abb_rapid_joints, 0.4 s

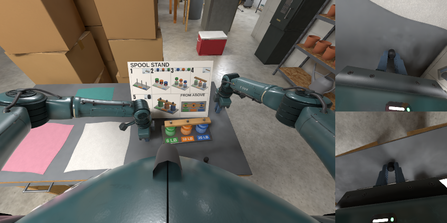R joints 69 25 -92 39 -94 68 105, 594 -292 817, 0 0 -100, -100 0 0, 18. L joints 71 28 -105 95 70 -69 -11, 413 102 818, -1 1 -100, 99 10 -1, 19. Torso joints 466. Base. Head 0 50. Camera 106 0 1389, 64 0 -77, 0 -100 0
T_ROB_R: MoveAbsJ [69.2,25.2,-92.4,38.9,-93.6,68.3,104.8], vmax, fine, tool0;
T_ROB_R: g_MoveTo 18.4;
T_ROB_L: MoveAbsJ [71.1,28.0,-105.3,94.6,70.4,-69.0,-11.5], vmax, fine, tool0;
T_ROB_L: g_MoveTo 18.8;
Set_torso [465.8];
Set_base [0.0,0.0,0.0];
Set_head [0.0,50.4];

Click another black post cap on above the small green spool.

T_ROB_R: MoveAbsJ [73.0,31.8,-92.6,50.4,-94.4,71.5,109.7], vmax, fine, tool0;
T_ROB_R: g_MoveTo 0.4;
T_ROB_L: MoveAbsJ [74.4,29.3,-103.6,98.4,72.9,-72.4,-10.6], vmax, fine, tool0;
T_ROB_L: g_MoveTo 0.3;
Set_head [0.0,50.2];
